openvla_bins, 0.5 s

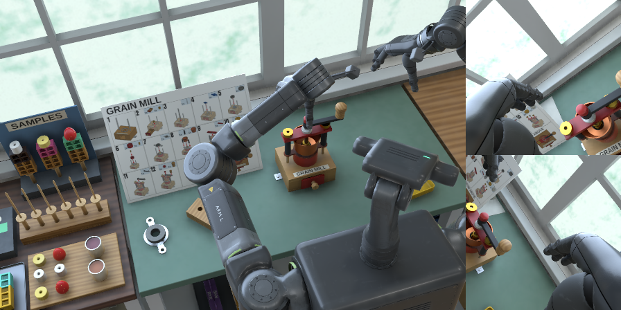R 402 -195 1444, 5 65 76, -70 -52 49, 96, tips 15 -12 123, 21 106 124, 4 106 125, -13 107 122, -28 104 102. L 173 -118 1466, 6 64 77, 27 73 -63, 96, tips 15 12 123, 21 -106 124, 4 -106 125, -13 -107 122, -28 -104 102. Base. Camera 1387, -7 -64 -77

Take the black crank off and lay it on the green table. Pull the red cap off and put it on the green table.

122 126 126 129 129 124 255 128 128 128 128 128 128 128 128 128 128 128 128 128 128 128 128 128 128 128 128 128 255 128 128 128 128 128 128 128 128 128 128 128 128 128 128 128 128 128 128
